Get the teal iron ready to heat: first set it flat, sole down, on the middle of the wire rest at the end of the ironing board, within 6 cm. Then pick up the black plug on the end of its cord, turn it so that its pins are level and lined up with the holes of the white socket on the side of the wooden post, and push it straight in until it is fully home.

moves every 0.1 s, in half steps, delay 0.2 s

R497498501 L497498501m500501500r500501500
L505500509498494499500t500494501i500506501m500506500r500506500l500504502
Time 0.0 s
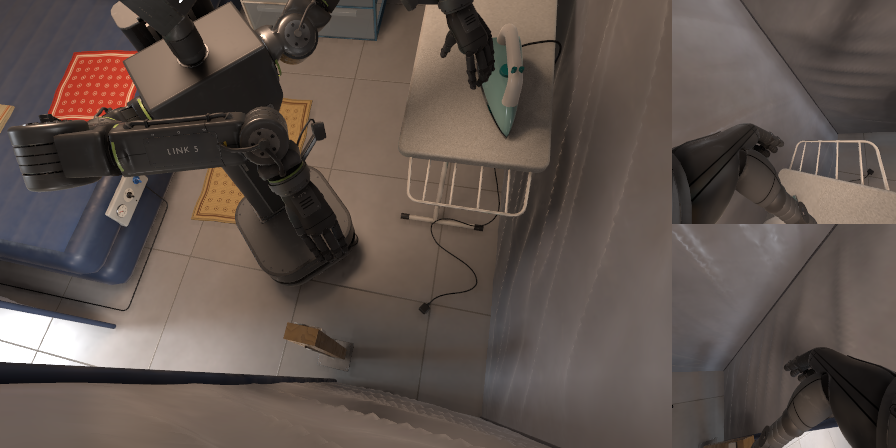C567 R476656312500600500553500415080t513490603i518589604m503590605r489590602l476588586e387605325 L542661396500600500447500585081t513510603i518411604m503410605r489410602l476412586e502633483

L517504521497486497500t500489501i500511501m500512500r500512500l500509504
L531508534494476495500t500492501i500506501m500511500r500511500
L543512546493468492500t500495500i500504500m500505500r500505500l500505503
L552514555491460491500i500501500m500499500r500502500
L558516560491456491500t500482500i500510500m500503500r500501500
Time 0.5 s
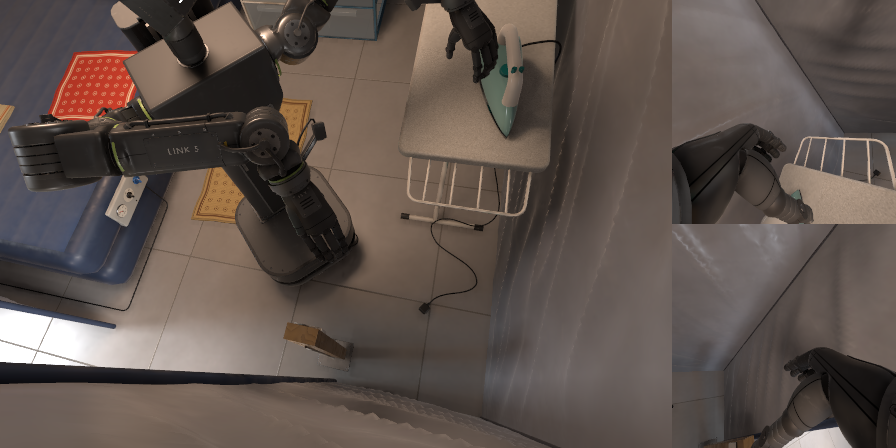C567 R476656312500600500553500415080t513490603i518589604m503590605r489590602l476588586e387605325 L547662400502600497438504579068t513501605i518420606m503422605r490422602l476421590e498633486

L559516563491454491500t500498500i500501500m500502500
L561516563492454490500t500488500i500505500m500505500
L563516564490454489500t500507500i500498500m499500500
L563516564490452489500m500499500
L563516564490452489500
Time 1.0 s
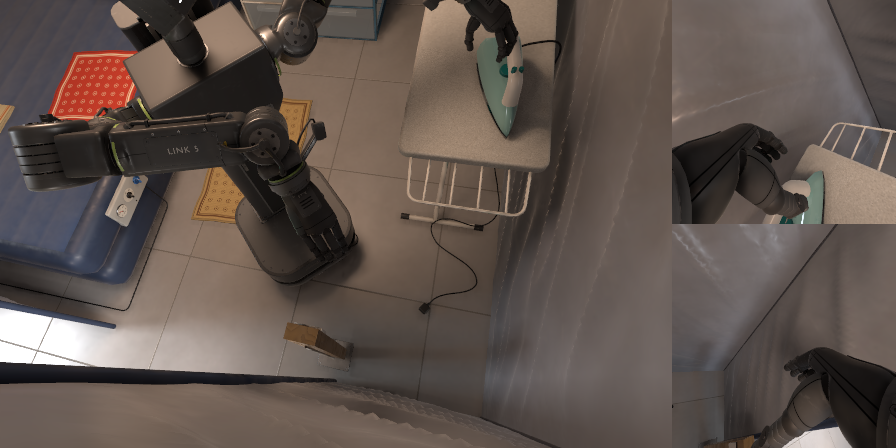C567 R476656312500600500553500415080t513490603i518589604m503590605r489590602l476588586e387605325 L560666412510599492417513555053t513490605i518426606m503425605r490423602l476422591e491630489

L561516563492454490500t500503499
L556516559492456490500
L553514553492460490500
L547512546493464490500
L541510541494470493500
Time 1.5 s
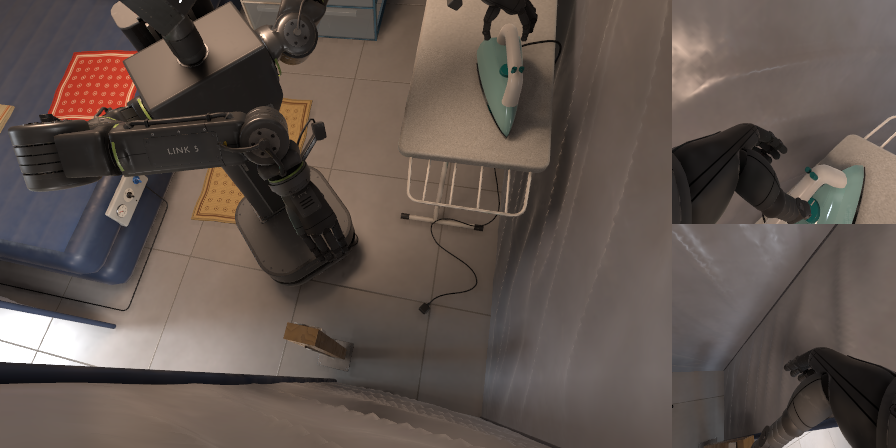C567 R476656312500600500553500415080t513490603i518589604m503590605r489590602l476588586e387605325 L572669424518598489406520528062t513498604i518424606m503423605r490423602l476422591e489628489

L532508535494474493500
L525508527495480496500
L516504518497486497500
L507500510499492497500
L500498504
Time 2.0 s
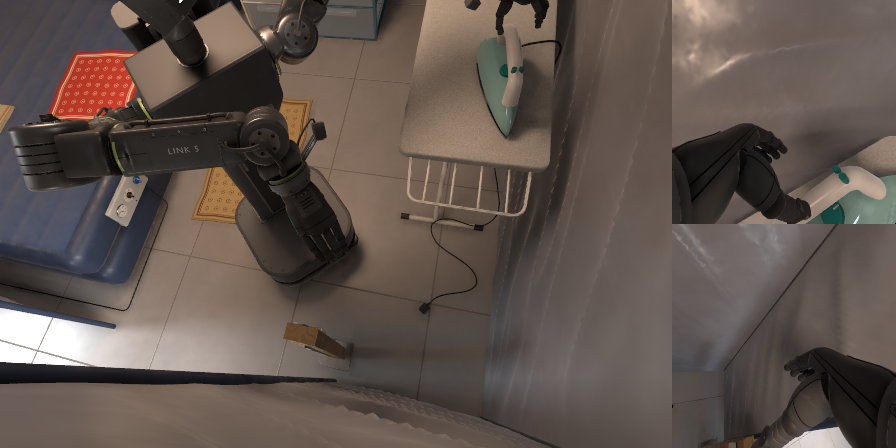C567 R476656312500600500553500415080t513490603i518589604m503590605r489590602l476588586e387605325 L580672431524596489404525508062t513498604i518424606m503423605r490423602l476422591e491628489

hold
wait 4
L495496502
hold
hold
L496498500
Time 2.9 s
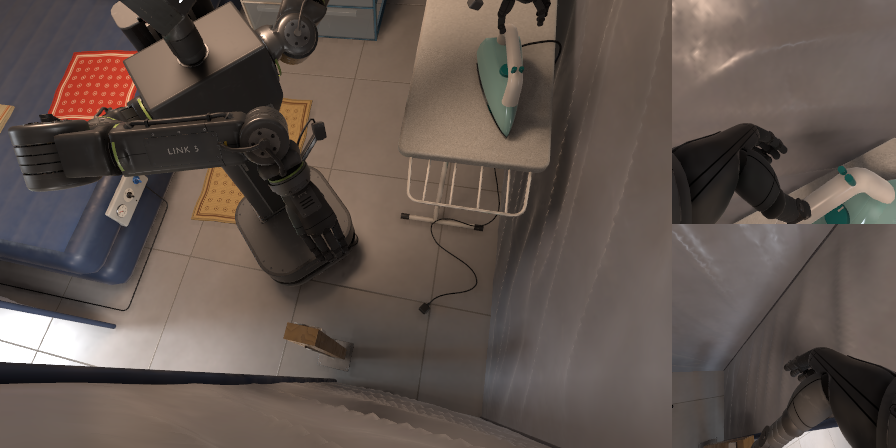C567 R476656312500600500553500415080t513490603i518589604m503590605r489590602l476588586e387605325 L581672432525596490404526506062t513498604i518424606m503423605r490423602l476422591e491628489

hold
hold
L498522499t500496500i500501499m500503500r500503500l501504501
L499546497i500503499m500505500r500505500
L502572496t500498500i500499500m500501500r500504500
L502584496t501485500i500507501m500504500
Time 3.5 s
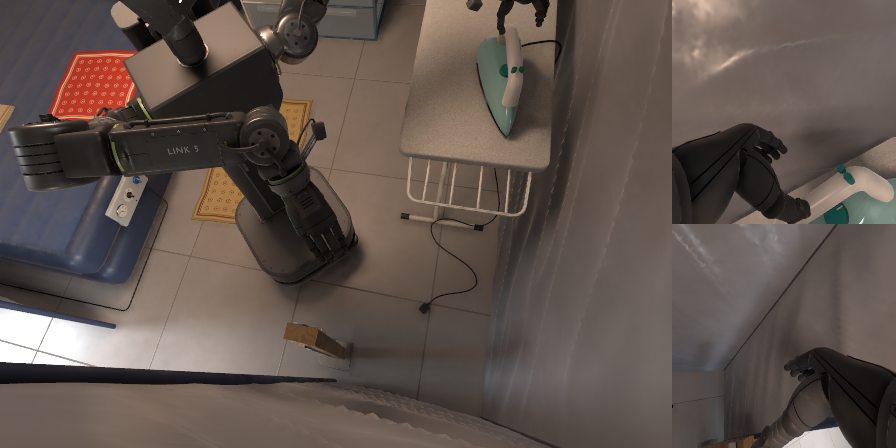C567 R476656312500600500553500415080t513490603i518589604m503590605r489590602l476588586e387605325 L581675432525596490404526506057t513495604i518426605m503426605r490425602l477425591e492629489

L499582497t500499500i500502500m500501500
L498574499
L496558500
L496542500
L496526500
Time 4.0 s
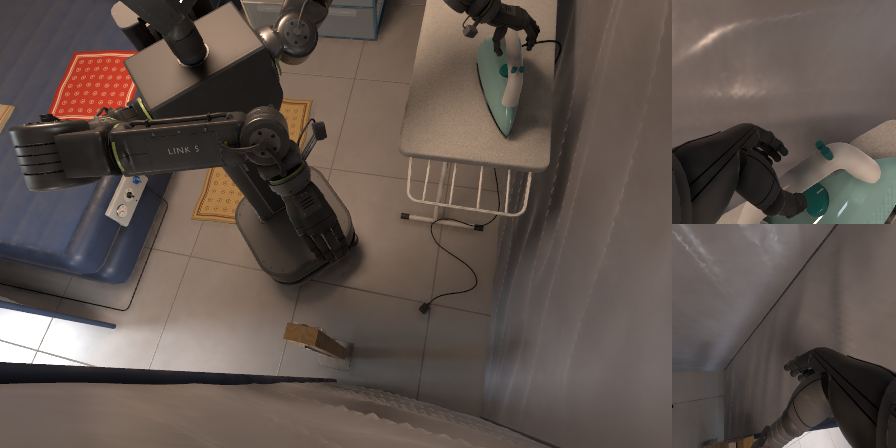C567 R476656312500600500553500415080t513490603i518589604m503590605r489590602l476588586e387605325 L582691431525596490404526506052t513492604i518428605m503428605r490427602l477426591e496635489

hold
hold
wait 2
Lt500494500i500506500m500505500r500505500l500506500
hold
Li500505500m500505500r500505500l500505500
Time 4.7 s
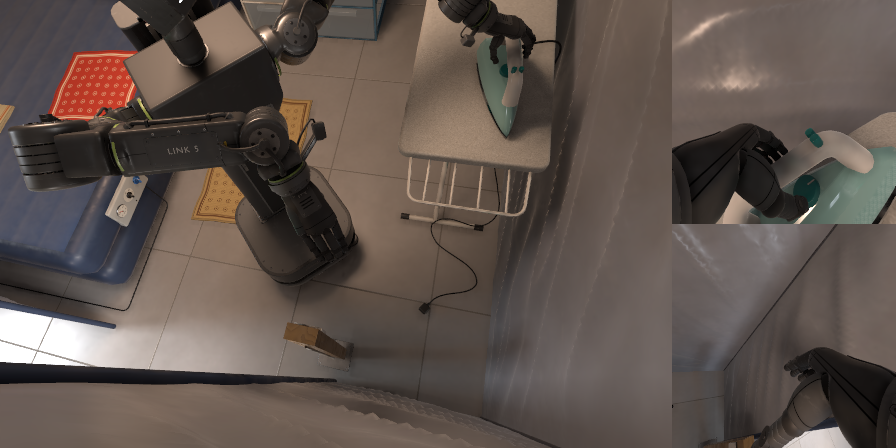C567 R476656312500600500553500415080t513490603i518589604m503590605r489590602l476588586e387605325 L581694431525596490404526506053t513493604i518428605m503428605r490427602l477426591e496636489

Lt500496500i500505500m500505500r500505500l500505500
Lt500496500i500505500m500505500r500505500l500505500
Lt500496500i500499500m500501500r500505500l500505500
Lt500496500i500499500m500499500r500499500l500505500
Lt500496500l500502500
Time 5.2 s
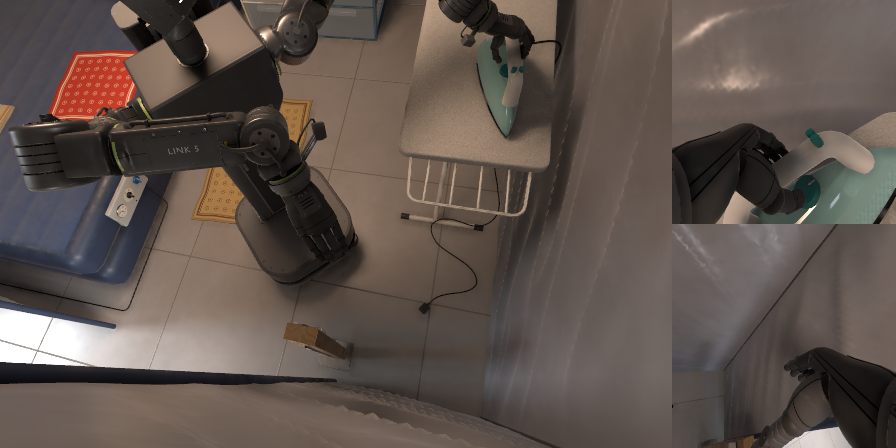C567 R476656312500600500553500415080t513490603i518589604m503590605r489590602l476588586e387605325 L582694431525596490404526506038t513485604i518435605m503435606r490435602l477436592e496636489

Lt500496500l500499500
Lt500496500
Lt500497500
Lt500497500
Lt500497500
Lt500497500
Lt500497500
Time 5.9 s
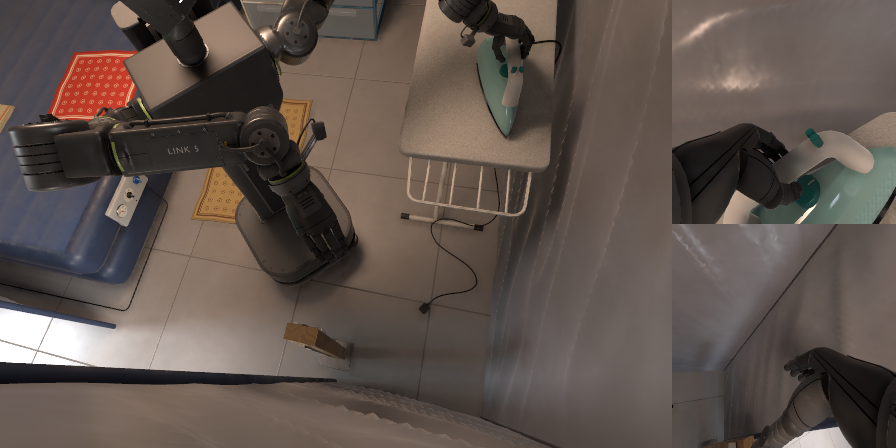C567 R476656312500600500553500415080t513490603i518589604m503590605r489590602l476588586e387605325 L582694431525596490404526506032t513478604i518434605m503433606r490433602l477436592e496636489

hold
Lt499498500
Lt499498500
hold
Lt500501500
Lt501490497i500507500m500504499r500502500l500501500
Lt503478491i500513498m500508498r500503499
Lt504470485i499518496m500510497r500505499l500502500
Lr500505499l500503500
Li499517496m500510498
hold
L497488501500500500500l500503500
L497474501
L497456501
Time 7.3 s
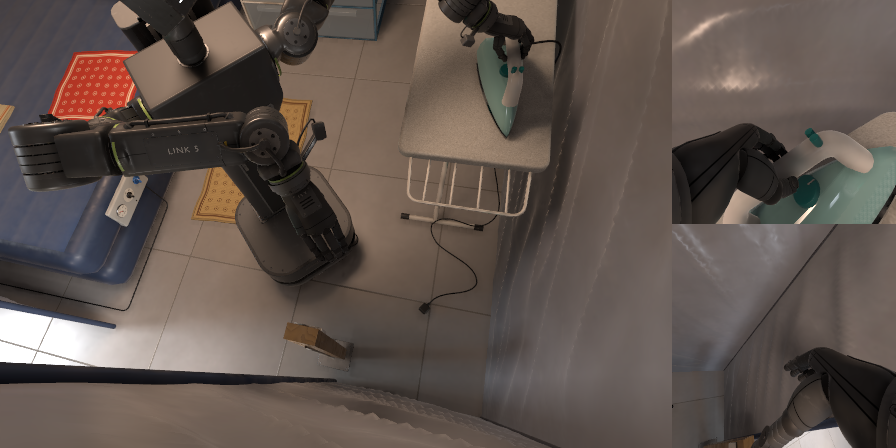C567 R476656312500600500553500415080t513490603i518589604m503590605r489590602l476588586e387605325 L582694431525596490404526506024t513472604i517436605m503435605r489434602l477436592e496636489

L497438501
R491498500 L493434501t503471485i500517496m501510497r500504500l500502500
L497448501t501490496m500505499r500503500
L500462500t501492497i500509497m500503499r500503500l500502500
Lt498517509i500499502m500500502r500503501l500505500
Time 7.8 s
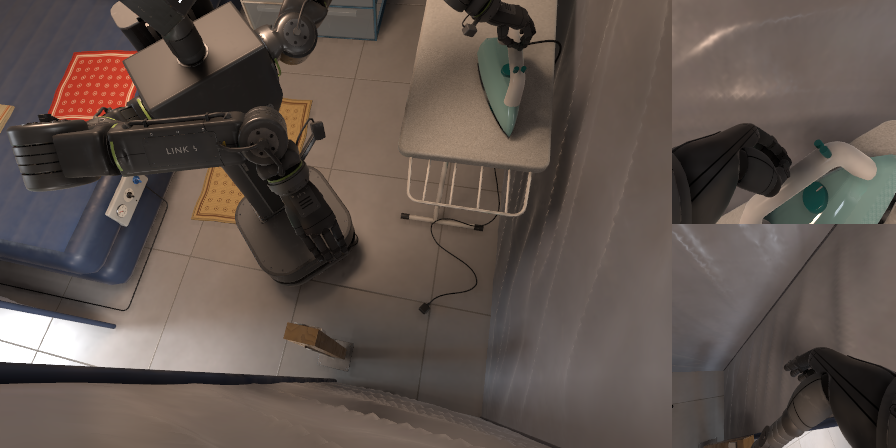C567 R475656312500600500553500415080t513490603i518589604m503590605r489590602l476588586e387605325 L581686431525596490404526506000t515452595i517447603m503445603r490439601l477439592e494633489

Lt498515509m500500503r500504501
Lt498512507i500501501m500501502r500504500l500505500
Lt500502502i500504500m500504501r500505500l500505500
Lt500498500i500505500m500505500r500505500l500505500
Li500504500m500505500r500505500l500505500
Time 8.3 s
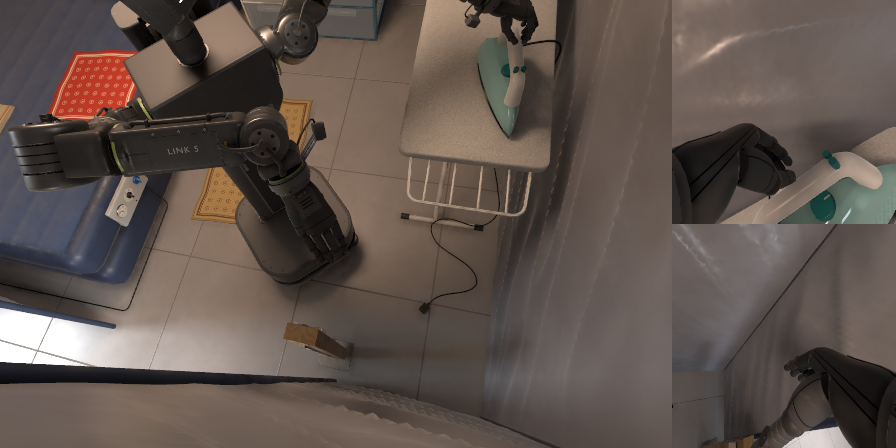C567 R476656312500600500553500415080t513490603i518589604m503590605r489590602l476588586e387605325 L582682431525596490404526506007t512465604i517446605m503447605r490444602l477445592e493631488

Lt500511500i500497500m500497500r500499500l500496500
Lt500517500i500490500m500490500r500492500l499489500
Lt500521500i500485500m500484500r500489500l499487501
Lt500520500i500483500m500483500r500485500l499483500
Lt500515500i500487500m500486500r500486500l501488500
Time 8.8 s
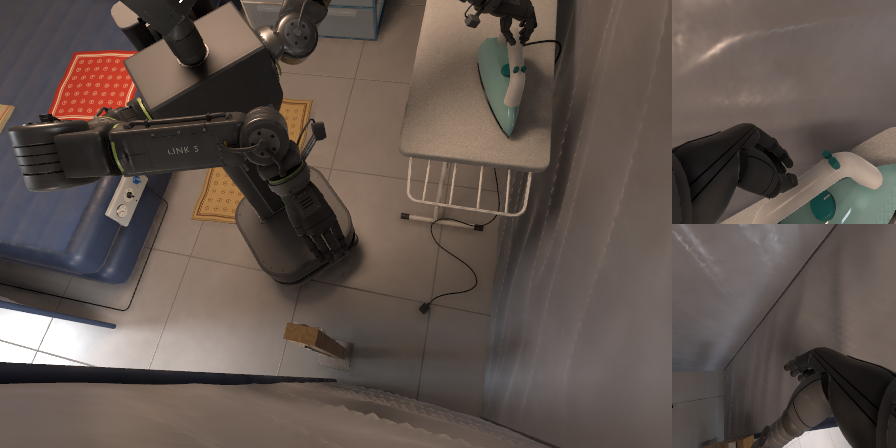C567 R476656312500600500553500415080t513490603i518589604m503590605r489590602l476588586e387605325 L582682431525596490404526506013t513472605i517447605m503447605r489446602l477445592e493631488

Lr500490500
Ll501496499
hold
hold
hold
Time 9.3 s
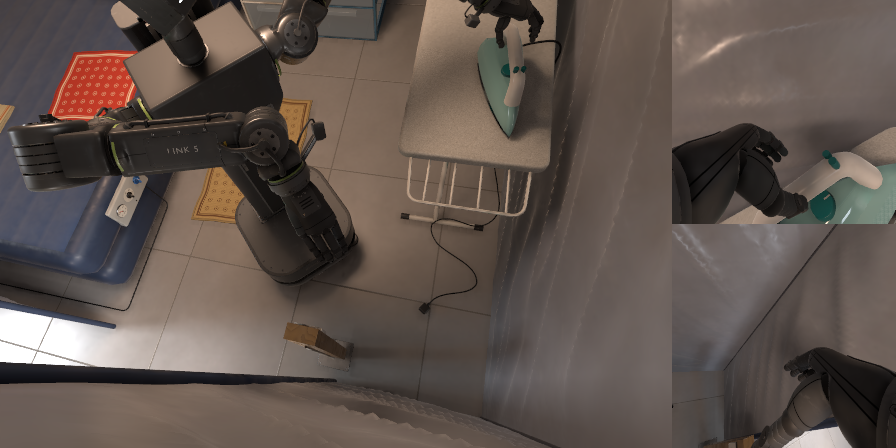C567 R476656312500600500553500415080t513490603i518589604m503590605r489590602l476588586e387605325 L582682431525596490404526506053t512493605i517429605m503428605r489428602l477427592e493631488

L500506500
L502520501500498500500
L504536500
L503546499500498500500
L502550501500498500500
L500548500
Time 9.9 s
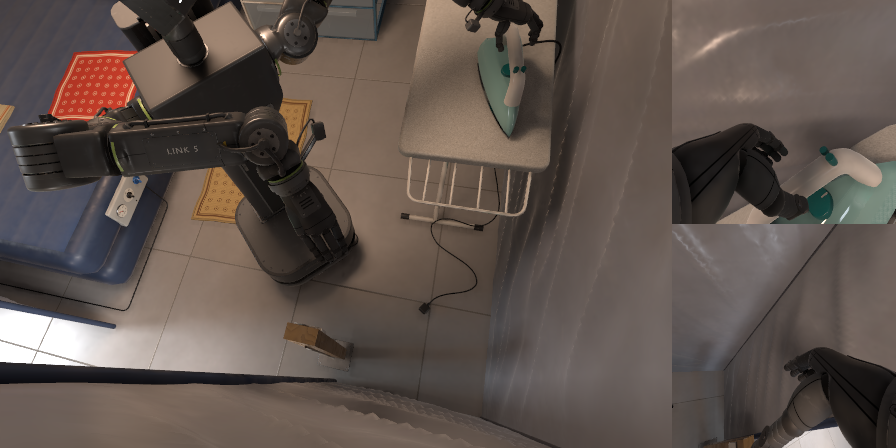C567 R476656312500600500553500415080t513490603i518589604m503590605r489590602l476588586e387605325 L582687431525596490404526505053t512493605i517429605m503428605r489428602l477426591e495633488

L498540499
L496532500
L496520500
hold
L497504501
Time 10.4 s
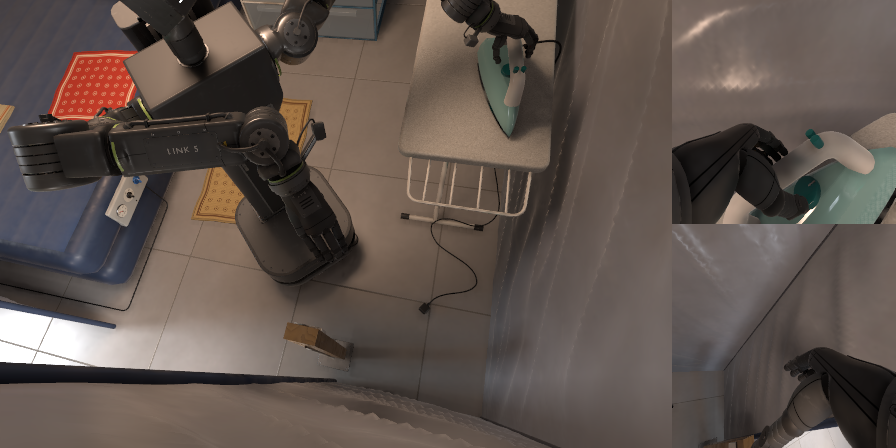C567 R476656312500600500553500415080t513490603i518589604m503590605r489590602l476588586e387605325 L583695431525596490403526505053t512493605i517429605m503428605r489428602l477426591e498636488

hold
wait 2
Lt500497500i500503500m500503500r500503500l500504500
Lt500495500i500505500m500505500r500505500l500506500
Li500505500m500505500r500505500l499506500
Lt500496500i500505500m500505500r500505500l499506500
